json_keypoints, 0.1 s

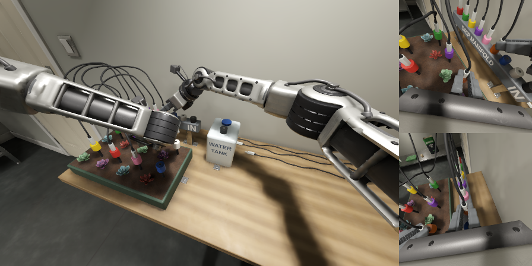R 604 134 161, 27 72 -63, 94 -34 1, 12. L 481 156 133, 67 39 -63, 51 -86 1, 12. Base. Head 0 40. Camera 121 -1 437, 77 0 -64, 0 -100 0
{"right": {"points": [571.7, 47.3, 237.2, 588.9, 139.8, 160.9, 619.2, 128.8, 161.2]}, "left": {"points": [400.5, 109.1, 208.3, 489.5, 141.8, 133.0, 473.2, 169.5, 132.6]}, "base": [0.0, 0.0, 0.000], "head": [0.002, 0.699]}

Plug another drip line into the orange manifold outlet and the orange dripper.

{"right": {"points": [573.2, 48.6, 232.3, 594.7, 136.9, 153.4, 613.7, 130.0, 153.4]}, "left": {"points": [403.0, 110.7, 205.8, 486.6, 147.1, 127.2, 476.6, 164.4, 127.1]}, "head": [0.003, 0.700]}
